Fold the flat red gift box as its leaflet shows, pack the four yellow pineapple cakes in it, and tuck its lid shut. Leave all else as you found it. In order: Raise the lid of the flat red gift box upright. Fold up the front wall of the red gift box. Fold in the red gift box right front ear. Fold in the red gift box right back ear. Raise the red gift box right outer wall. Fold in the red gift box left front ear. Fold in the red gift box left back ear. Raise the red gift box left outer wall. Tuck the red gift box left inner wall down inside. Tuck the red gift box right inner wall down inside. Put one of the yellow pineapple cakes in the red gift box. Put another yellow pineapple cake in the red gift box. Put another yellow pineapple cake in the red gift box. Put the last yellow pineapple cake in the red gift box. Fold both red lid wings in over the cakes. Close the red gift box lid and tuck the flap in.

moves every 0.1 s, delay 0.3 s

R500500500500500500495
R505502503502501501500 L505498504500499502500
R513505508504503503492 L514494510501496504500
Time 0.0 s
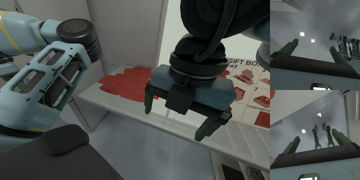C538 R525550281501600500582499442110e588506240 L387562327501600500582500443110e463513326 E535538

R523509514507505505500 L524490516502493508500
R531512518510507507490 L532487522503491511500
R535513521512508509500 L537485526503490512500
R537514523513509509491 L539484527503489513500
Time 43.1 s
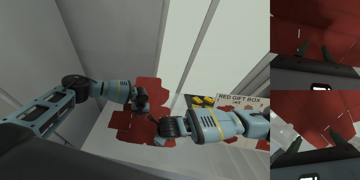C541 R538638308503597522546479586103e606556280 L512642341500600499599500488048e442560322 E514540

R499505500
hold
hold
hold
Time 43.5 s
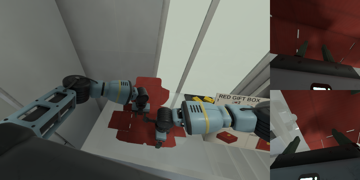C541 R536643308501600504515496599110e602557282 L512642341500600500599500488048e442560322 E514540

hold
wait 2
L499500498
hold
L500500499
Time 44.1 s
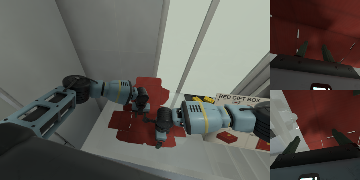C541 R536643308501600505515495599110e602557282 L512642341500600500599500488048e442560322 E514540

L500500499
hold
hold
R500505500 L500508499
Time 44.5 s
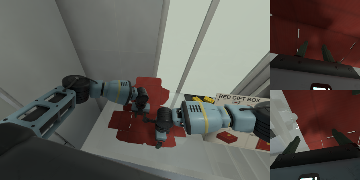C541 R536643308501600505515495599110e602557282 L512642341500600500599500488048e442560322 E514540

R501509500 L501515499
R501511501 L501518498
R501509502 L500516499
R500509500 L500515499500501500500
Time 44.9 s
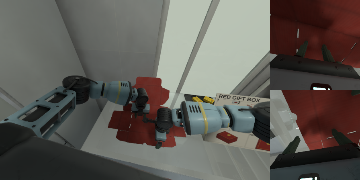C541 R537645308501600504515496599110e602558282 L512645340500600500599500488048e442562322 E514540

R500508500 L499519499500501500503
R500506502 L499520498499501500503
hold
hold
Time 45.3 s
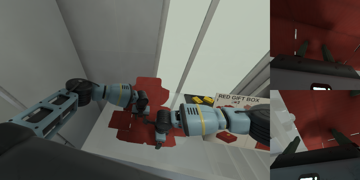C540 R537648310501600504515495599110e602560283 L513647342501600501599499488048e444564323 E514540

hold
hold
hold
R501503503
R501501506
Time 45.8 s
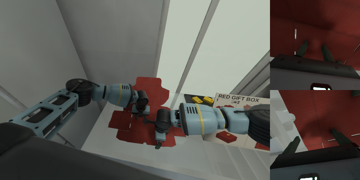C541 R537648310500600503515497599110e601561283 L513647341500600500599500488049e444564322 E514540

R502501510e498496502
R502501513503500501500
R502500512504501507500 L499520498
R502500510505501515500
R503499508505501519500
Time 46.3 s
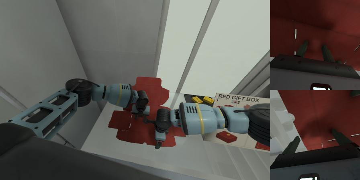C540 R537648311500600503515497599110e601560283 L513647341501600500599500488049e444564322 E514540

R503499508505501519500
R503497508505500517500
R502495508504499514500
R501492509505497508500
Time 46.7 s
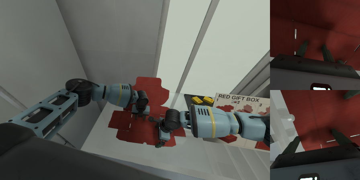C540 R537647311475597507516497599110e613563275 L513647341501600500599500488049e443564322 E514540

R500489509507496502500
R501484511510497497500
R502481513512499494500
R503479515515502492500e500485503
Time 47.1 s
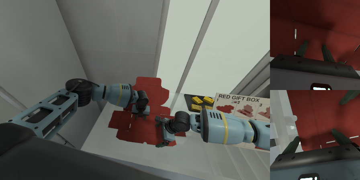C541 R537645311462592511512493599110e618565270 L513647341500600500599500488050e443564322 E514540

R503478517516505491500
R504477523514507491500
R506479529512509491500
R507486533509509494500
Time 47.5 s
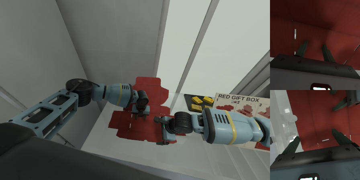C540 R537637314473592528511474596110e619560271 L513647342501600501599499488051e444564323 E514540

R506494534506506497500
R506500534504503500500
R505505534504501501500
R504510529503500501500
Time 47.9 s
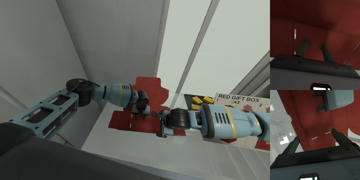C541 R539631325484590540518462591110e615557274 L513647341501600500599500488051e444564322 E514540

R503512520502500501490e496504503
R501504504
R499495490501500500476
R498493481
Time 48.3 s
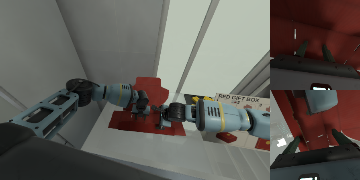C541 R541633335483589543519460590110e613559276 L513647341501600500599500488051e444564322 E514540

R497496477500500500484
R497500475
R497502475499500501484 L498519498
R496504474498500502500
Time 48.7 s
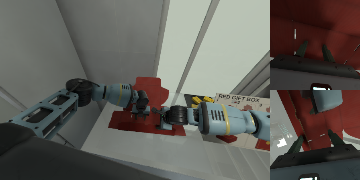C541 R540631326483589543519460590072e616558274 L513647341501600500599500488051e444564322 E514540

R497504476498500502500e506503494 L498518498
R498504486
hold
R500501501
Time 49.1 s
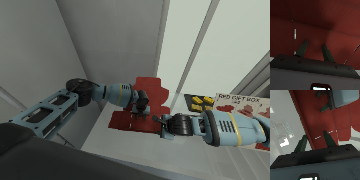C541 R538632314481589541520462590056e619560271 L513647341500600500599500488051e444564322 E514540

hold
hold
hold
hold
hold
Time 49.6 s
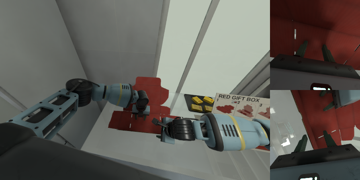C541 R538632313481589541520462591056e619560270 L513647341500600500599500488051e444564322 E514540

R500502504
hold
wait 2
R503488497495506504491
R506475491490514508481
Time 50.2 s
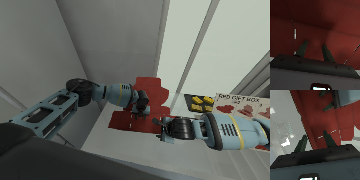C541 R538633314481589541520462591056e619560271 L513647341500600500599500488051e444564322 E514540

R510478488488520511500
R513488486487522511488
R519497484488524511500e519501478
R525502483490526511492e523503471
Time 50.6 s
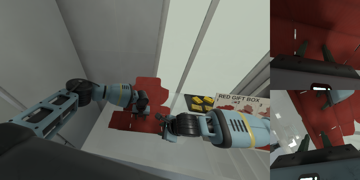C541 R540625310478591535540476589037e623557267 L513647341501600500599499488051e444564322 E514540

R527505483491527510500
R525505485492526510493
R520505489493526509500
R515507493492526509496
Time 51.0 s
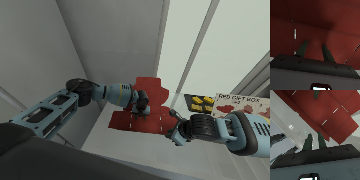C541 R550624302475592529573498568020e632559255 L513647341500600500599500488051e443564322 E514540

R508507498492527510500
R503508501492527510492
R500509502492526510500e500507497
R500512502492525509500
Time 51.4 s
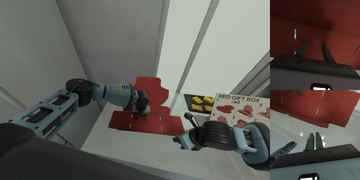C541 R556626298473592529593516533008e637562245 L513647341500600500599500488051e444564322 E514540

R502521506495521507500
R504531510499515504500
R506532513503508501500
R507525517505504498500
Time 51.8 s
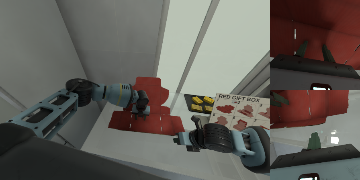C541 R556632298472591530595530496000e637567244 L513647341501600500599500488051e444564322 E514540

R506510523
R504495528501500499500
R500490532501500502500e494492516
R495493533501500505500
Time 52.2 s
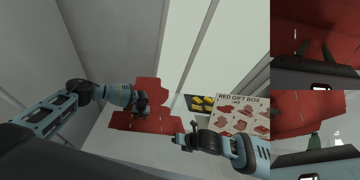C541 R559642305476590536595530489000e634573245 L513647341500600500599500488051e443564322 E514540

R486496531501500510500
R478498526501500515500
R471499517502500517500
R468501507501500516500
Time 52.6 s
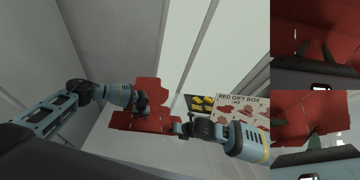C541 R556639318469587538592538490000e631571251 L513647341500600500599500488051e444564322 E514540

R468504498500500510500
R470508491500499504500
R478509487e494510502
R489508489e497506499
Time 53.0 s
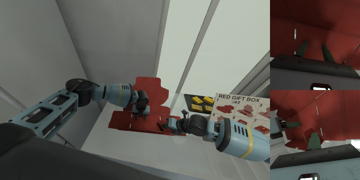C541 R543639322451578539582556491000e627577253 L513647341500600500599500488051e443564322 E514540

R502501501e501498499
R513496513e504491501
R522494516e508487499
R527495512500501498500e510487495
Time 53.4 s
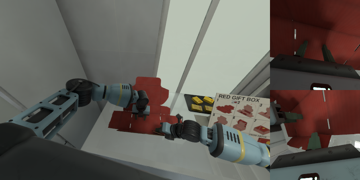C541 R538641318450577539582557491000e626580254 L513647341501600500599500488051e444564322 E514540

R531497506500501491500
R531500499499500485500
R530502495498500482500
R531502498499501482500
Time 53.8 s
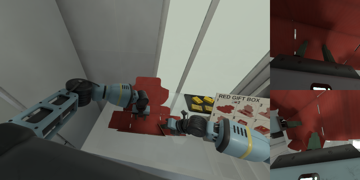C541 R549638322455580539585552491000e629574252 L513647341500600500599500488051e443564322 E514540

R532500515500501483500
R532499534502501483500e492489518
R530503545502501485500e486492524
R526507548502501488500e482497524
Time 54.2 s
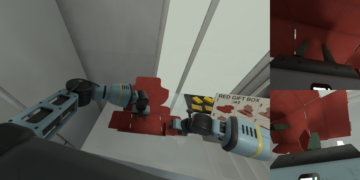C541 R562638323478589539595528490000e631570253 L513647341500600500599500488051e444564322 E514540

R519510551502501492500e478502525
R512513551502500495500e475505526
R506515544501500499500
R501512534
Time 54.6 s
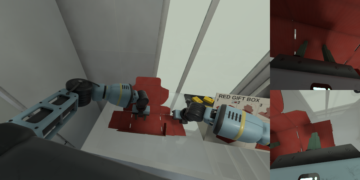C541 R574640343495591542599510489000e623568264 L513647341500600500599500488051e444564322 E514540

R499507519
R499503507500500501500
hold
hold
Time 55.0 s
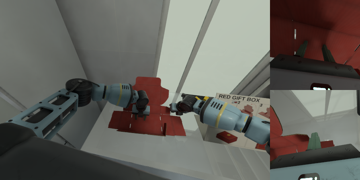C541 R575644357496590543599509489000e614570271 L513647341500600500599500488051e444564322 E514540

hold
R500502502
hold
R498502502500500501500
R496502503500500503500
R494502503500500505500
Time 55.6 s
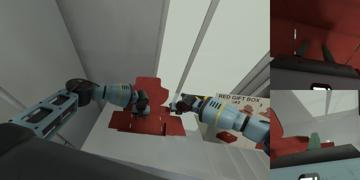C541 R575644357496590543599510489000e614571271 L513647341500600500599500488051e444564322 E514540

R493502503500500505500
R494501502501500504500
R495498500
R494495496500500502500
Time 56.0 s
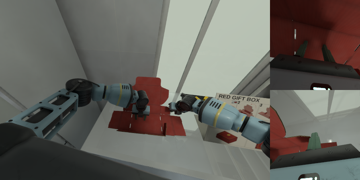C541 R573645358491590543598516489000e614572271 L513647341500600500599500488051e444564322 E514540

R492493494500500503500
R489491492500499504500
R486489489500499505500
R481487488501500508500e510495492
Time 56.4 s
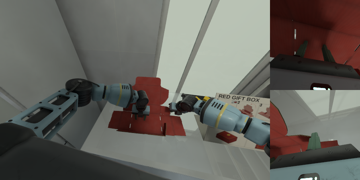C541 R572643355488589544598519488000e616571269 L513647341500600500599500488051e443564322 E514540

R476487487501500511500
R471489488501499514500
R469492492502500517500
R467494497502500520500
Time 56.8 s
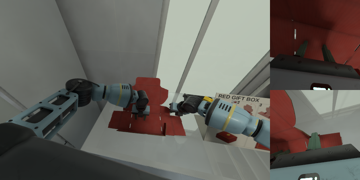C541 R565637350479587545595529489000e621570266 L513647341501600500599500488051e443564322 E514540

R465499502502500521500
R467505508502500515500
R470512515e480511515
R476515519
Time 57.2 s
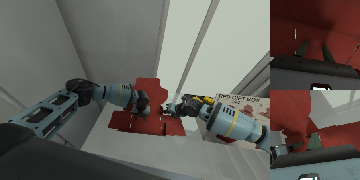C541 R551634347456576547583555490000e621575263 L513647341500600500599500488051e443564322 E514540

R485515518
R495508508
R505496495
R514489487500500501500
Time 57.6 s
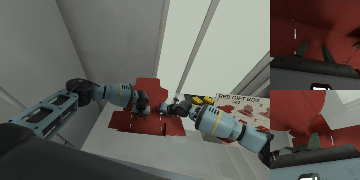C541 R541639354452573548580559491000e613579269 L513647341500600500599500488051e444564322 E514540

R522488485500500503500
R527492488499499498500
R531495493498500488500
R531498493496500481518e509479501
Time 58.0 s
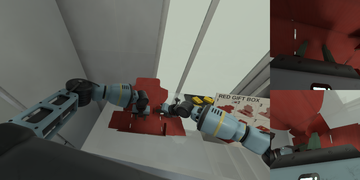C541 R545635349450572548579560491000e619578264 L513647341501600500599500488051e444564322 E514540

R531501486494499479500e508478501
R529502481493498480539
R525502481492498483500
R521505484490497486533
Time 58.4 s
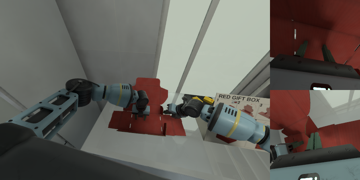C541 R559633343469584544591539489016e624570262 L513647341501600500599500488051e444564322 E514540

R518508488488497489500
R515512490486497491532
R513515492484497493500
R512517494483496495532
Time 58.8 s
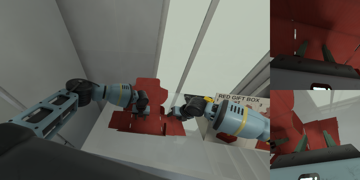C541 R569635336487594531598517489064e625565263 L513647341500600500599500488051e444564322 E514540

R511518495483496496500
R508514496486498497500
R503507499493499498500
R501502501
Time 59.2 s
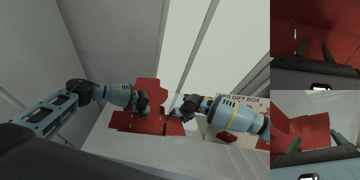C541 R574642332494600506600506492110e619566268 L513647341500600500599500488051e444564322 E514540

hold
hold
hold
R500507502e499500501
R500513501e497503502
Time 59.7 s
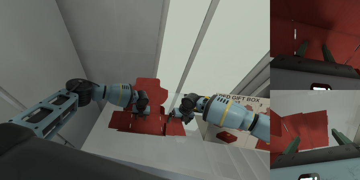C541 R575643331496600500600504493110e617566270 L513647341500600500599500488051e444564322 E514540

R499515501
R500513501
R500508501
hold
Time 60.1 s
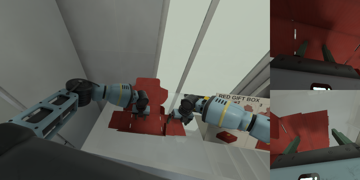C541 R575647331496600500600504493110e616567270 L513647341500600500599500488051e444564322 E514540

hold
R498503501
R496502501
R492501502
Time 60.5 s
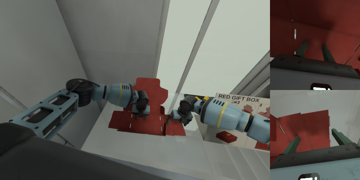C541 R575648331497600501600503493110e616568271 L513647341501600500599500488051e444564322 E514540

R490501502501500501500
R493501502508500501500
R495500502515500500500
R496500502519501500500
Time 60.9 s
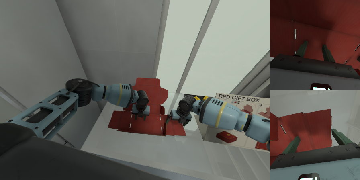C541 R573648331498600501600502492110e615568271 L513647341500600500599500488051e444564322 E514540

R496500502519501500500
R495498502517501500500
R495496502514502500500
R494493502512503501500e506500493
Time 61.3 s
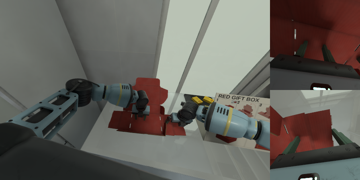C541 R572647332500596527600503492110e622569265 L513647341500600500599500488051e443564322 E514540

R493491503509503501500e504499496
R490488503506503501500
R487486502503502501495
R484484502
